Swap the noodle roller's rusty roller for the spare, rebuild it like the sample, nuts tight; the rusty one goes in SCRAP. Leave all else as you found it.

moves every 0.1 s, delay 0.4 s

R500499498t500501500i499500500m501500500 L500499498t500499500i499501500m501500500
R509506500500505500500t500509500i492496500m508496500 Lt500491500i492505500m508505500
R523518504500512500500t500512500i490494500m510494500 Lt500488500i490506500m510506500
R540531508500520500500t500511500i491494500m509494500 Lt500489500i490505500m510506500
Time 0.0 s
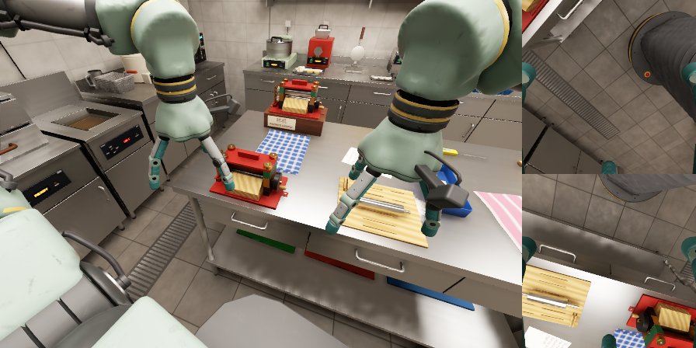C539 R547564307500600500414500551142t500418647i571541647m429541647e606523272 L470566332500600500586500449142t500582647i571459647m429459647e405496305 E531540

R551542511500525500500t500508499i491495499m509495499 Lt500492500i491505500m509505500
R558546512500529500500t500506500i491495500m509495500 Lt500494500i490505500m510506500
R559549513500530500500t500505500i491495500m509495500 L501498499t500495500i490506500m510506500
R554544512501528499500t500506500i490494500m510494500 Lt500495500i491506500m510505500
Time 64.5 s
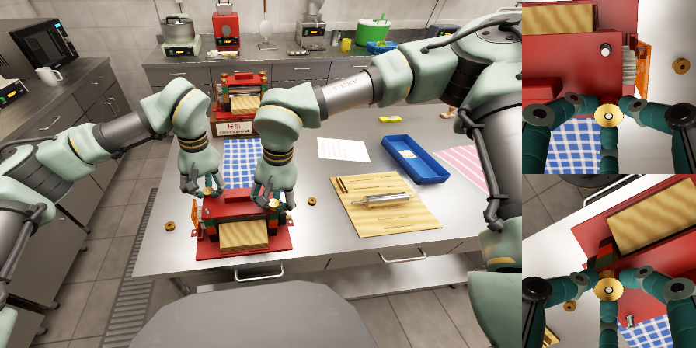C544 R510603329500600500432500574024t500480646i517510646m483510646e577521324 L467603339500600500419500442024t500519646i517490646m482490646e407561306 E493545

R501496499500556500500t500498500i501501500m498500500 L500496499500557500500t500502500i502500500m499498500
R500495499500570500500t500497500i501502500m497500500 L500494499500571500500t500502499i503500499m499498499
R500494499500576500500 L500493500500576500500i502499500
R500494499500578500500 L500494499500577500500i501499500
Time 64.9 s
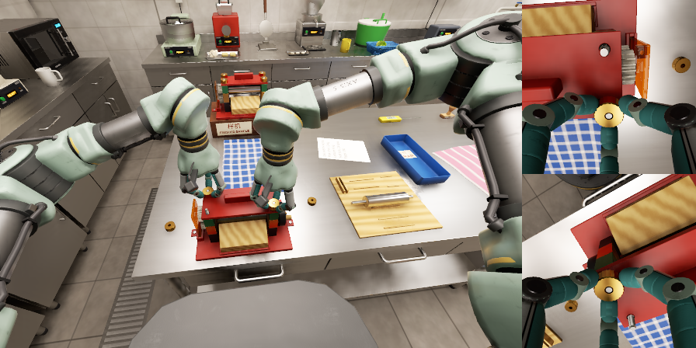C544 R510603329500600500437500577024t500480646i518509646m483510646e577521324 L467603339500600500416500446025t500519646i517489646m481490646e407560306 E493545

R500495499500578500500i501500500m499501500e501505501 L500495499500577500500
R500497498500578500500i501501500 L500496499500577500500t500502501i501500501m500500501
R500498498500578500500t500499500m499501500 L500497499500578500500i501499501
R500498498500578500500i501501500m499501500 L500498498500578500500t500502501i502499501m499500501
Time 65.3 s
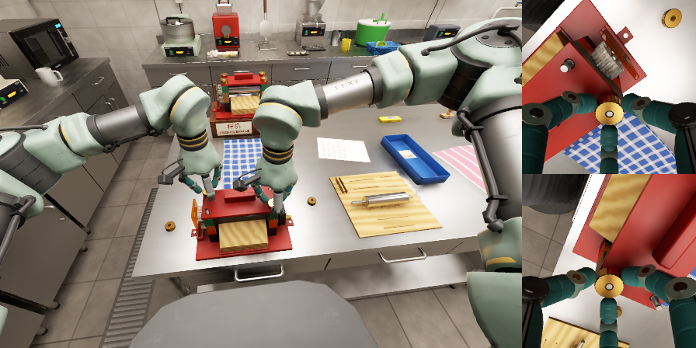C544 R510602330500600500501500600030t500477646i520511647m480511646e577523325 L467602339500600500401500514030t500522646i519489646m479488646e406553306 E493545

R500498499500578500500 L500499498500578500500
R500499499500578500500 L501499499500578499500t500501500m499499500
R501499499501578500500 L500499499500578499500
R501499498500578500500 L500498499500578499500
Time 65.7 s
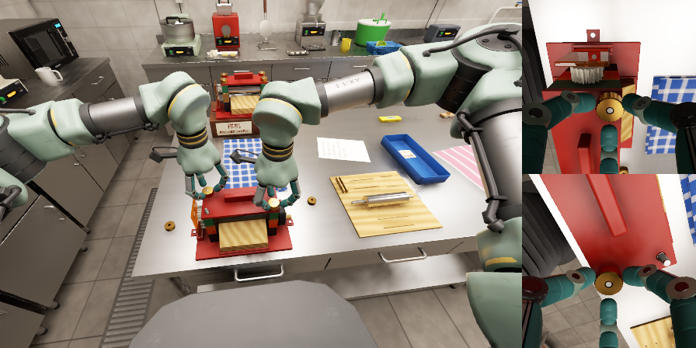C544 R510601329500600500579500561032t500476646i521512647m479512646e578524325 L467601339499600500449500586032t500523646i520488646m479488646e406545306 E493545

R500499498500577500500 L500498499501577500500e501491499
R500499498500577500500 L500498499501577500500
R500499499500578499500 L501499499500578500500
R500500499500578499500 L500500498500578500500
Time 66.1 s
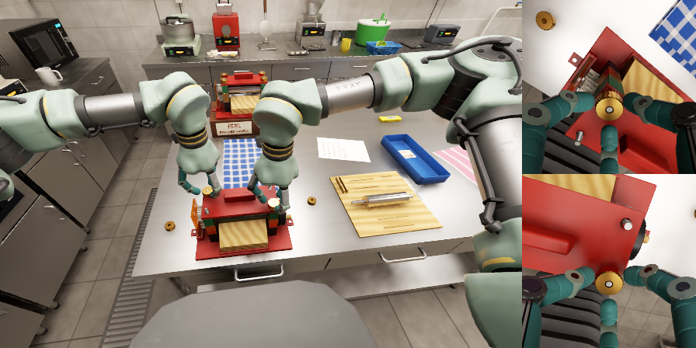C544 R510601330500600500597500477033t500476646i521512647m479512646e579528326 L467601339500600500535500594034t500525646i521487647m478488647e406540305 E493545

R500502499500578500500 L500502499500578500500
R500504499500578500500 L500503499500578500500
R500504499500578500500 L500504499500578500500
R500504499500578500500 L501503499500578500500
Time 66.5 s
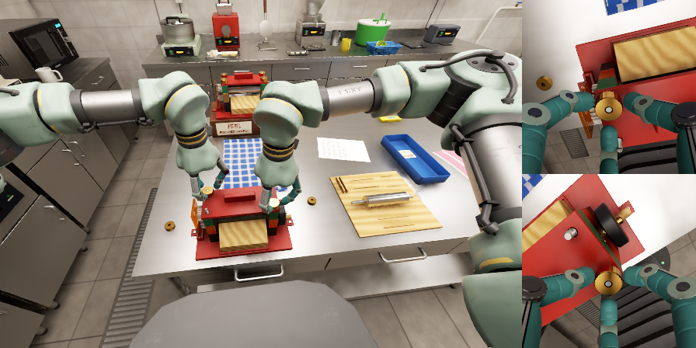C544 R510601329500600500544500410033t500476646i521512647m478512646e580532327 L467601339500600500595500532034t500525646i521487647m478487647e406536304 E493545

R500503499500578500500 L500503498500577500500
R500501498500577500500 L500501498500577500500
R500500498500573499500 L500500499500573500500
R500499498500553499500 L500499499500553500500
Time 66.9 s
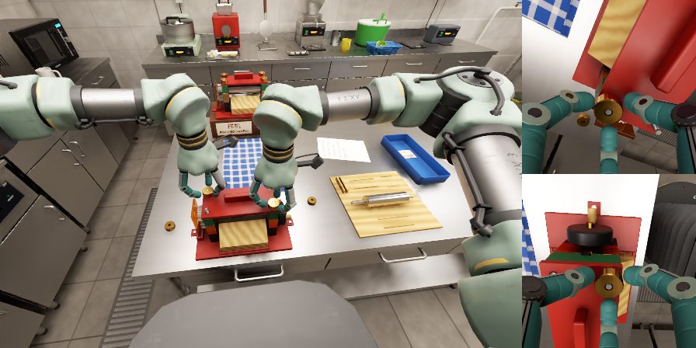C544 R510602330500600500457499410033t500476646i521512647m478512646e580538328 L467602339500600500584500446034t500525646i521487647m478487647e407532304 E493545

L500499499500529500500
R500499499501510500500
R500499499
hold
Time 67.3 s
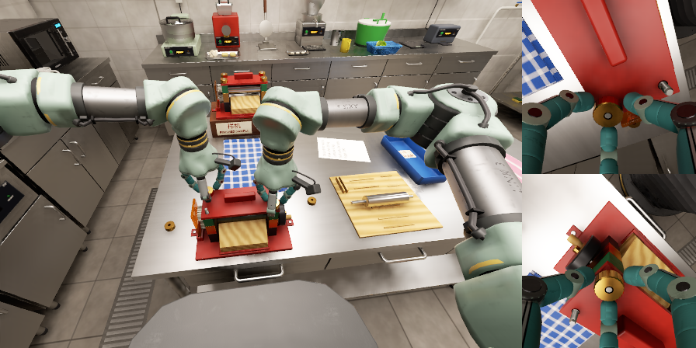C544 R510603329499600500403499476033t500476646i521512647m478512646e581544328 L467603339500600500512500401034t500525646i521487647m478487647e408529304 E493545

R500499499500500500500 L500498499500500500500
hold
hold
hold
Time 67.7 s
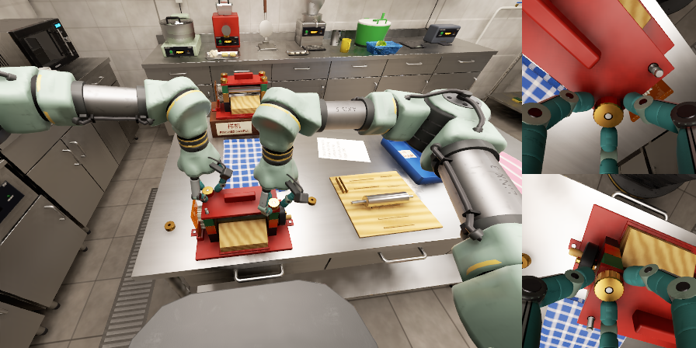C544 R510603329500600500400500501033t500476646i521512647m478512646e580546329 L467603339500600500487500401034t500525646i521487647m478487647e408528304 E493545

R500498499500499500500t500504500i496497500m504498500 L500499498500499500500t500496500i495503500m504503500
R500498499500498500500
Ri496497500m504498500 L500499498500498500500t500496500m504503500
R500499498500497500500t500499500i499500500m501500500 L500499499500497500500t500501500i499501499m501500499
Rt500504498i493496496m506497497 L500499499500497500500t500497499i494504497m506503497
R500499498500493500500t500510496i487493493m512493494 L500499499500494500500t500492496i488507493m512507494
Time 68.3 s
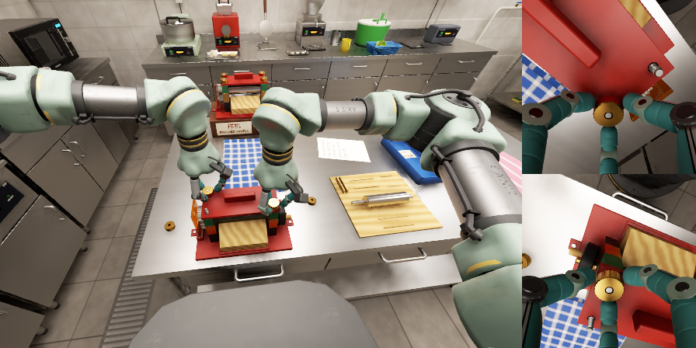C544 R510603330500600500400500501030t500477646i520511647m480512647e580546329 L467603339500600499487499401030t500523646i520488647m479488647e408528304 E493545

R500499499500475500500t500511496i486492493m514492493 L500499499500476500500t500487495i483510491m517509492
R500498499500454500500t500508497i490494495m511494495 L500498498500454500500t500489495i483509491
R500498499500437500500t500507497m511495495 L500498498500437500500m515508492
R500498499500430500500 L501498498500430500500
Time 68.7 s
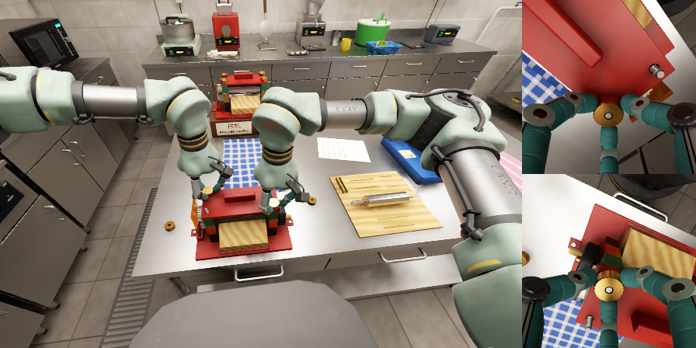C544 R510603329500600500400500498026t500479646i517510646m482510646e580546329 L467603339500600499490499400026t500521646i518490647m481489646e408528304 E493545

R500498499500428500500 L501498498500428500500
R500498499500428500500 L500498498501428500500
R500498499500428500500 L500498499501428500500e497514502
R500498499500428500500 L500498499500428500500
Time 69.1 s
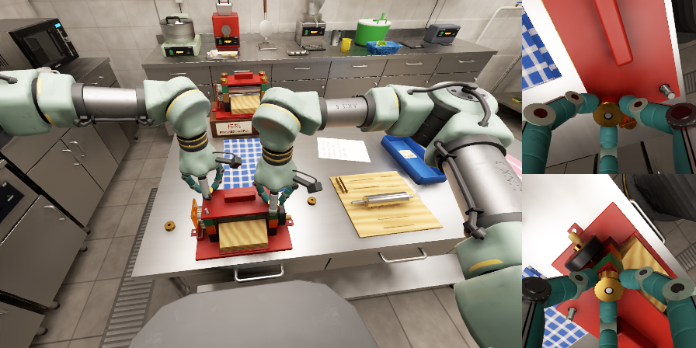C544 R510603329500600500414500449024t500479646i517510646m482509646e580543328 L467603339500600499539499408024t500520646i518491646m483490646e408530304 E493545

R500498499500428500500 L500498499500428500500
R500498498500428500500t500508497i490493495m512495495 L500498498500428500500
R500498498499428500500t500507497m511496495 L500498498500428500500
R500498498499428500500i491493495 L500498498500428500500
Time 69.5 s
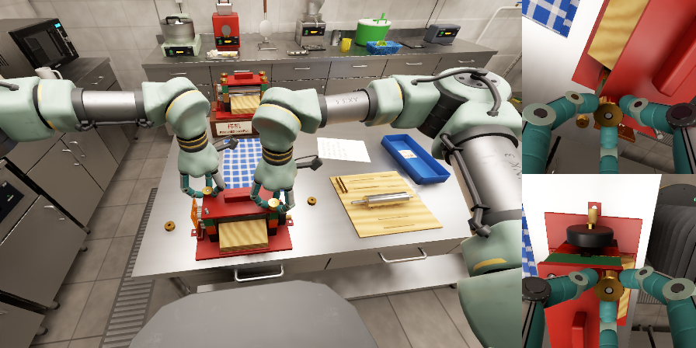C544 R510603329500600500479500402024t500479646i517510646m482509646e580538328 L467603339501600500594499466024t500520646i518491646m483490646e406533304 E493545

R500498499500428500500t500508497i490493495m512496495 L500498498500428500500i483507492
R501498498500428500500i490494495m511496495 L500498498500428501500
R501498498500428500500 L500498498500428500500
R501498498500428500500t500509496i489493494m513495494 L500498498500428500500
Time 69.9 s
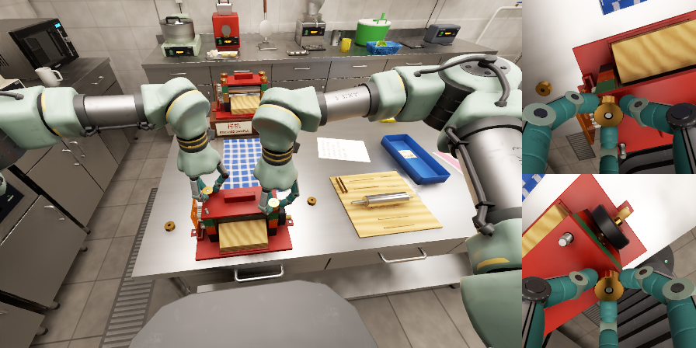C544 R510603329500600500557500418024t500479646i517510646m482510646e579533327 L467603339501600500589499546024t500520646i518491646m483490646e405537304 E493545

R501498499500428500500t500510495i487492493m514494493 L500498498500428500500e502518503
R501498499500427500500t500512495i486492493m516493492 L500498498500428500500
R501498499500427500500 L500498498500428500500
R500498499500428500500 L500498498500428500500
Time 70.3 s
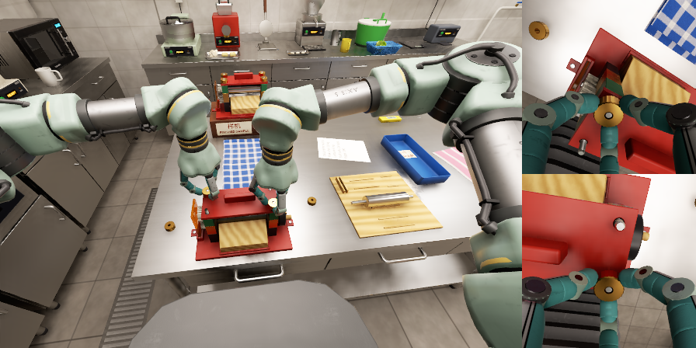C544 R510603329500600500599500486024t500479646i517510646m482510646e579529326 L467603339500600501526499596024t500520646i518491646m483490646e405541305 E493545

R500498499500428500500 L500498498499428500500
R500498499500428500500 L500498498499428500500
R501498499500428500500t500509496i488493494m513495494 L500498498500428500500
R501498499500428500500t500507497i490494496m510496496 L500498498500428500500
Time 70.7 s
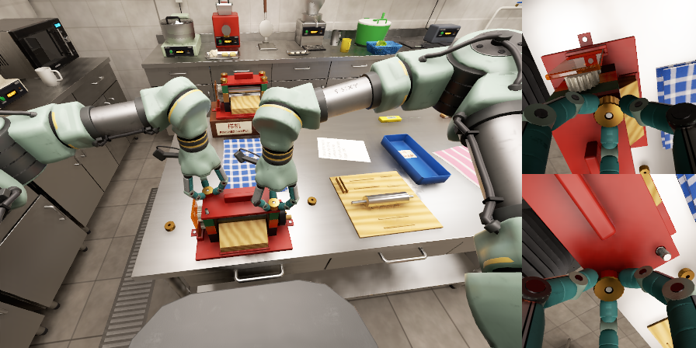C544 R510603329500600500577500564024t500479646i517509646m483509646e578525325 L467603339500600501447499585024t500520646i517491646m482491646e405547305 E493545

R501498499500428500500t500509496i488494494m512496494 L501498498500428500500e505521502
R500498499500431500500t500510495i486493493m514495493 L501498498500432500500
R500498499500450500500t500512495i485491492m515493492 L501498498500451500500
Rt500507497i490494495m510496495 L501498498500473500500
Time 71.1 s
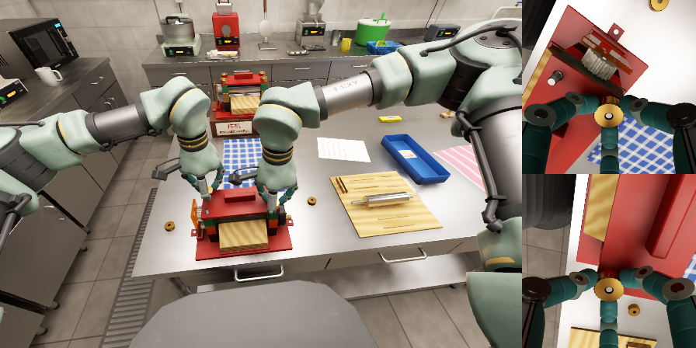C544 R510603329500600500495500600024t500479646i517510646m483510646e577522324 L467603339500600500400500509024t500520646i517491646m482490646e406554306 E493545

Rt500508497i489494495m511495495
Ri490495495m510496495
Rt500508497
hold
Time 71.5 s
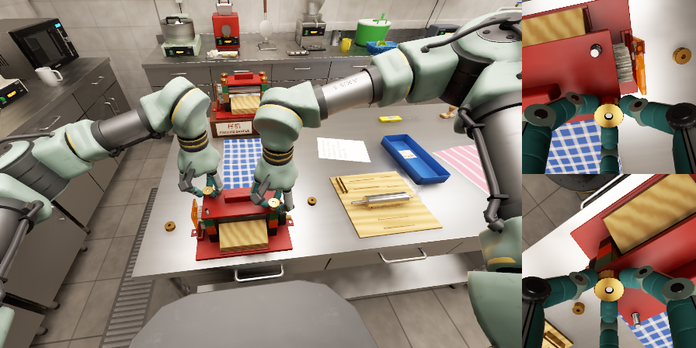C544 R510603329500600500439500579024t500480646i517510646m483510646e577521324 L467603339500600500413500451024t500520645i517490646m482490646e407559306 E493545

R500498499501503500500t500504499i495497498m505498498 L501498498500504500500t500495498i492504497m508504497
R500498499501510500500t500500499i500499500m501500500 L501498498500511500500t500499500i499500500m501500500
R500497499500526500500t500499500i501501500m499501500 L501497498500527500500t500502500i501499500m499499500
R501496499500546500500t500498500i502502500m498501500 L500496499500548500500t500503500i503499500m498498500
R501495499500564500500 L500495499500565500500
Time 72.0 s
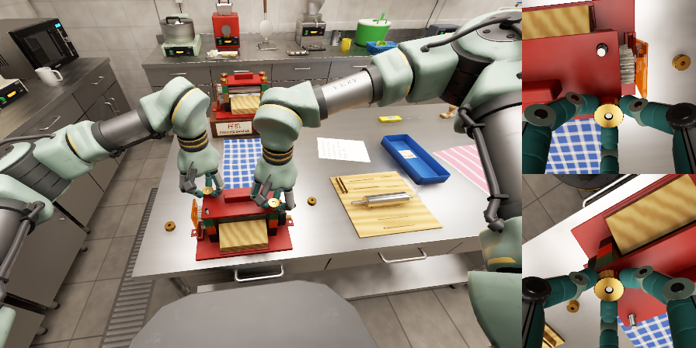C544 R510603329500600500436500577024t500479646i517510646m483510646e577521324 L467603339500600500416500446024t500520646i517490646m482490646e407559306 E493545

R501494498500573500500e501502500 L500494499500574500500
R500494498500577500500e501503501 L500494499500576500500
R500494498500577500500i501501500m499500500 L500494499500577500500i501499500
R500496499500578500500t500499500m498501500 L500495499500577500500t500501500i501499500e500481499
